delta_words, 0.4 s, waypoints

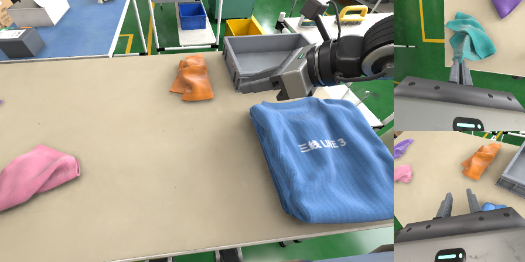R 118 248 320, -62 63 47, 61 1 79, 34. L -774 248 8, -30 92 24, 94 32 -6, 4. Base. Head -6 53. Camera 438, 0 79 61, 100 0 0

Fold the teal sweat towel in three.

R right 0 L right 23 up 70 away 16 tipnear 1 cw 7 tipleft 7 open 3 B500500500 E499500
